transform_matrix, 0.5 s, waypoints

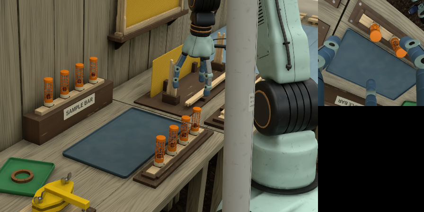R 398 -167 188, 0 0 -100, -40 92 0, 97, tips 0 -58 153, 48 28 154, -48 27 154. Base. Camera -594 898 776, 66 -62 -42, -66 -75 7
matrix: -0.918 -0.397 0.004 0.398 -0.397 0.918 -0.001 -0.167 -0.003 -0.002 -1.000 0.188; gripper: 0.097; thumb: 0.000 -0.058 0.153; index: 0.048 0.028 0.154; middle: -0.048 0.027 0.154
base: 0.000 0.000 0.000

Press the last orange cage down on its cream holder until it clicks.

matrix: -0.918 -0.397 0.002 0.411 -0.397 0.918 0.001 -0.163 -0.002 0.000 -1.000 0.233; gripper: 0.142; thumb: 0.000 -0.082 0.146; index: 0.071 0.041 0.146; middle: -0.071 0.041 0.146
